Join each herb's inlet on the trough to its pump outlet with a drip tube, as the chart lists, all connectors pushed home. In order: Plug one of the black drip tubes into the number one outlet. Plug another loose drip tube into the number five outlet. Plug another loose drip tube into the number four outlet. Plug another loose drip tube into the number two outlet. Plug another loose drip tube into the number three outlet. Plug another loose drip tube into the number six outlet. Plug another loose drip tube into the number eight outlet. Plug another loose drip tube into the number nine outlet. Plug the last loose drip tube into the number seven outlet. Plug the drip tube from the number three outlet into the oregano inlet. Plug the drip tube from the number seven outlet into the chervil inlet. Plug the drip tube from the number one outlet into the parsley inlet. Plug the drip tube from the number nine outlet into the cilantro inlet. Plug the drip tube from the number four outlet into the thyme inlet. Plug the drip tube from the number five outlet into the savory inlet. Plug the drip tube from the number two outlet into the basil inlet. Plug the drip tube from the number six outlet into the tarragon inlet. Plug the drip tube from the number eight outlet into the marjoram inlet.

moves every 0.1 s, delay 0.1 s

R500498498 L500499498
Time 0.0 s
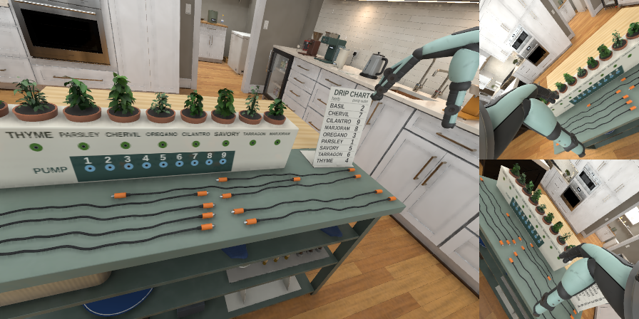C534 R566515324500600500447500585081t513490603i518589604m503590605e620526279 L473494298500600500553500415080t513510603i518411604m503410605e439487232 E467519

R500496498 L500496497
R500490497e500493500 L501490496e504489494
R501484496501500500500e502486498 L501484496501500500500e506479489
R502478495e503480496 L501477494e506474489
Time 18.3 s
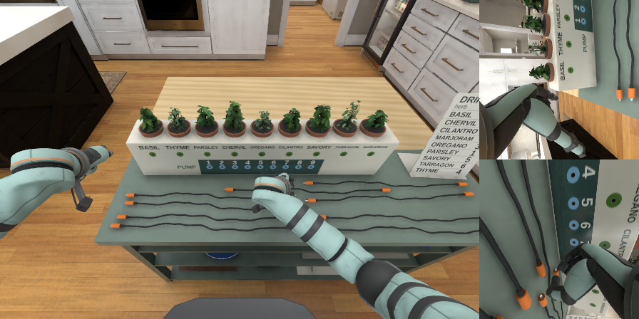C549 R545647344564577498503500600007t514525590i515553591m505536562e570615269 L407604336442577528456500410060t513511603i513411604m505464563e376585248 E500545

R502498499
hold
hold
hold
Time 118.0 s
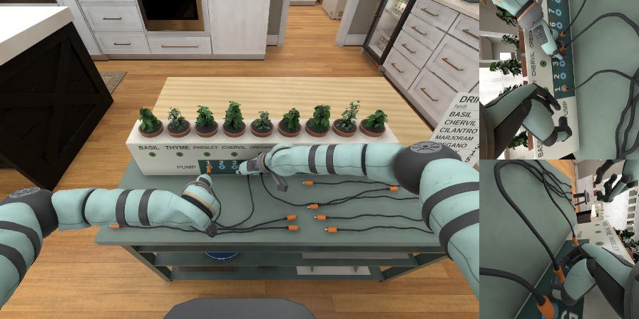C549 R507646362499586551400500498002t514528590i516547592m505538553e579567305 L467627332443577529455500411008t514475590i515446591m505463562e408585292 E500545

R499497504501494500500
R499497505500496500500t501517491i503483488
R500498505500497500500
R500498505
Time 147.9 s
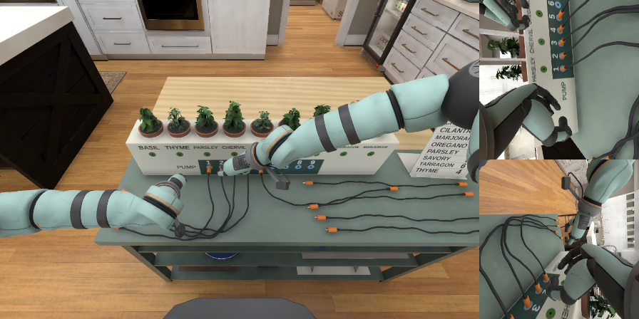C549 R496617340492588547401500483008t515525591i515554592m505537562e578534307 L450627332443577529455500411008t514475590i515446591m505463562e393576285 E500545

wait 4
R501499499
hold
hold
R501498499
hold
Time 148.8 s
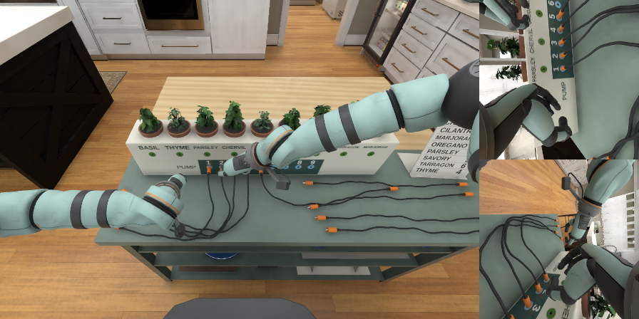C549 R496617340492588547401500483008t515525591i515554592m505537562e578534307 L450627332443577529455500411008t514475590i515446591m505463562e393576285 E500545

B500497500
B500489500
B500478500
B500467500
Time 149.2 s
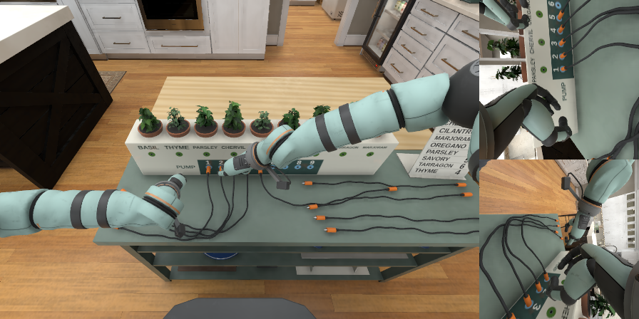C549 R497617340492588547401500483008t515525591i515554592m505537562e580534307 L450627332443577529455500411008t514475590i515446591m505463562e394576285 E500545

B500456500
B500448500
B500442500
B500438499
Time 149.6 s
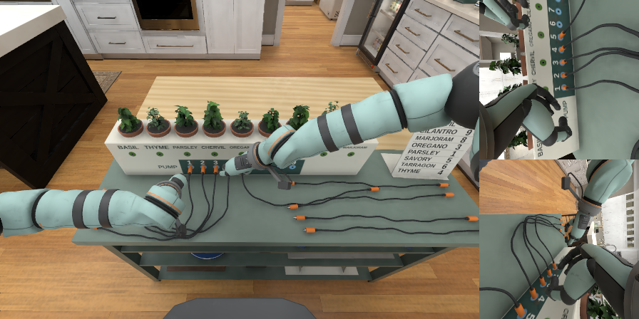C549 R497617340492588547401500483008t515525591i515554592m505537562e583534307 L450627332443577529455500411008t514475590i515446591m505463562e397576285 E500545

B500436499
B500436500
B500439500
B500444500
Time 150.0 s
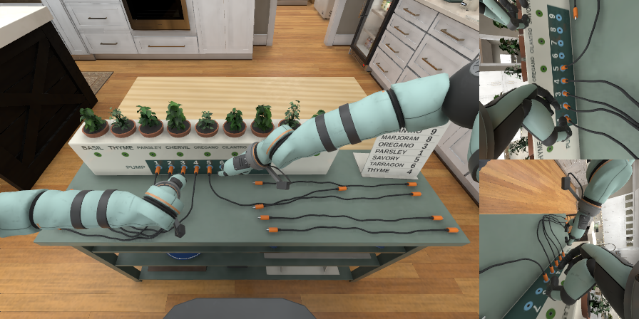C549 R496617340492588547401500483008t515525591i515554592m505537562e581534307 L449627332443577529455500411008t514475590i515446591m505463562e395576285 E500545

B500451500
B500460500
B500470499
B500481499
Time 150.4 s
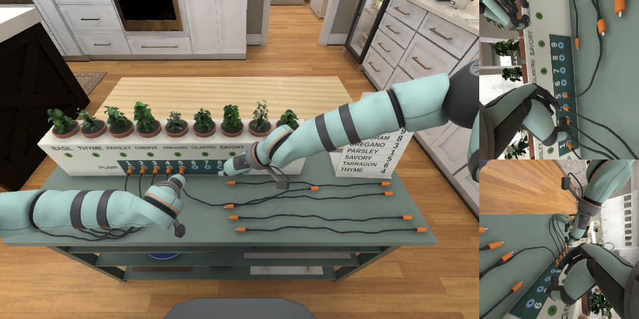C549 R495617340491588547401499483008t515525591i515554592m505537562e578534307 L449627332442576529455500411008t514475590i515446591m505463562e392576285 E500545

hold
hold
hold
hold
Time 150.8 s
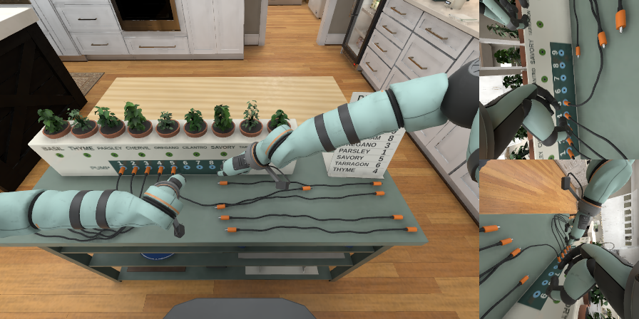C549 R496617340492588547401500483008t515525591i515554592m505537562e578534307 L449627332443577529455500411008t514475590i515446591m505463562e392576285 E500545

hold
hold
hold
hold
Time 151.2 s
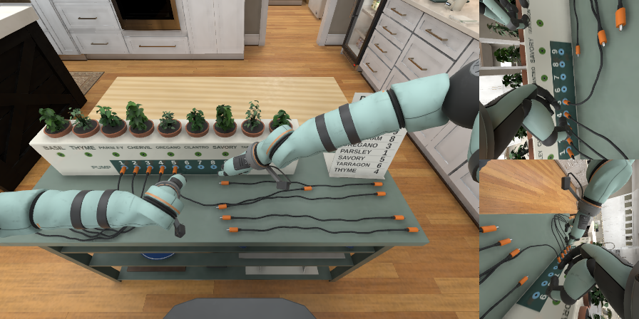C549 R496617340492588547401500483008t515525591i515554592m505537562e578534307 L449627332443577529455500411008t514475590i515446591m505463562e392576285 E500545

hold
R506500498501504500500
R515501497501508499500
R523501496502512499500
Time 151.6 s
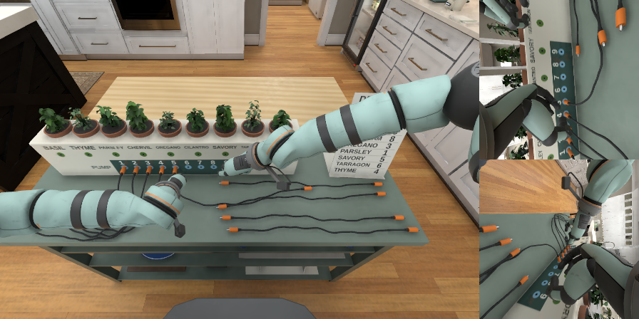C549 R499617339494588548401500487008t515525591i515554592m505537562e584537306 L450627332443577529455500411008t514475590i515446591m505463562e393576285 E500545

R527501496503515499500
R528502496503517499500
R528502496503517499500 L502499499500499500500
R528502496503517499500 L508503500500496500500
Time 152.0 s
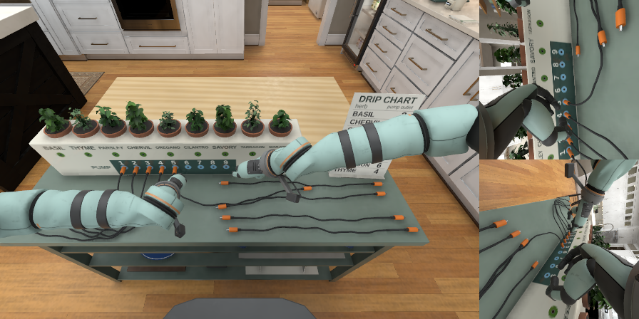C549 R510618338507586551401502510008t515525591i515554592m505537562e595547301 L450627332443577529455500411008t514475590i515446591m505463562e393577285 E500545

R528502496503517499500 L516507500500491500500
R528502496503517498500 L526511501500486500500
R529502496503517498500 L534513502501483500500
R529502496503517499500e511506491 L536515502501482500500e555538503
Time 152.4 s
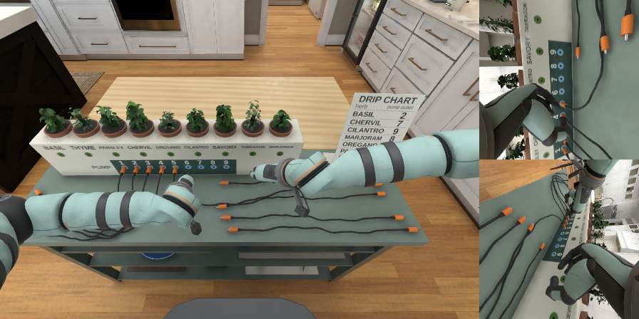C549 R523620337522584550407503535008t515525591i515554592m505537562e603553296 L458631333439577519470500405008t514475590i515446591m505463562e408590288 E500545

R528502495502517499500 L536515501500481500500e558534499
R528502495502517498500 L536515501500481500500e559529495
R528502496503517498500 L536516501501482500500e560523493
R527502496503517498500 L534517501501482500500e559514493
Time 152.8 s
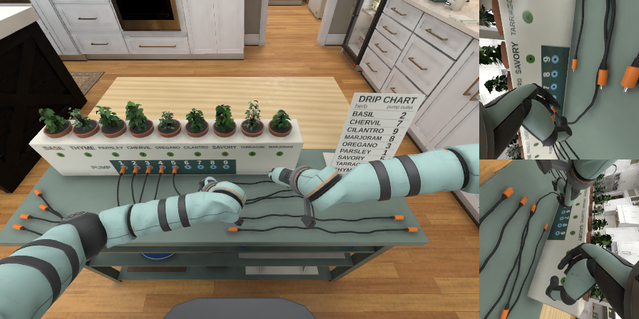C549 R536621335536581546419503558008t515525591i515554592m505537562e608555292 L474639333436577500499499400008t514475590i515446591m505463562e434603286 E500545

R527502496503516498500 L532517500501482500500e555504495
R527502496503516498500 L523515500501487500500
R527503496502517498500 L512512500501493500500
R526504496502517498500 L504506499501497499500
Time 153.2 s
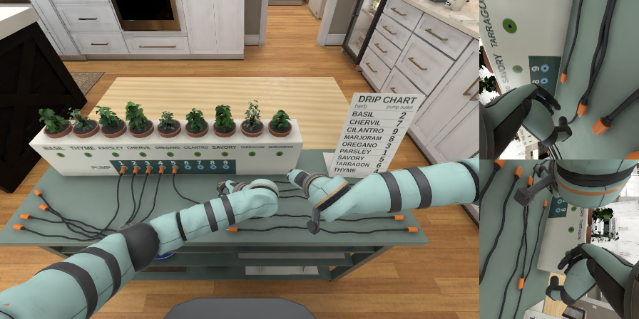C549 R549623334548579538436501577008t515525591i515554592m505537562e610558288 L485646333437576486522500402008t514475590i515446591m505463562e451604285 E500545

R524504496503516498500
R518506497502512498500
R510507498501508499500
R503505498 L499499499
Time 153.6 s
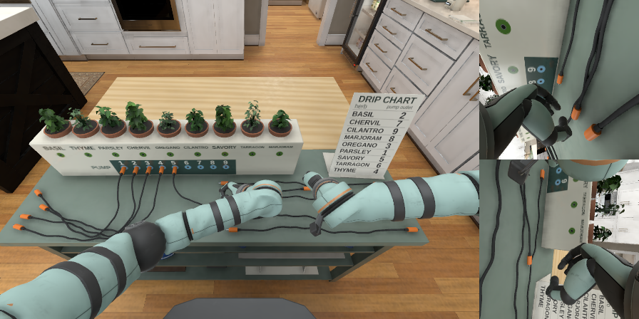C549 R559626333557577530453500588008t515525591i515554592m505537562e612562286 L486648333438577485523500403008t514475590i515446591m505463562e452604285 E500545

R500501499
hold
hold
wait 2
R498498499
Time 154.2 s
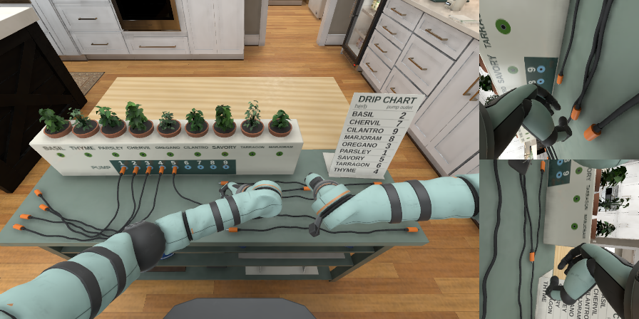C549 R559627332557577529455500589008t515525591i515554592m505537562e612563286 L486648333438577485523500403008t514475590i515446591m505463562e452604285 E500545

R497498500
R498498500
R499498499
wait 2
L499502498500503500500
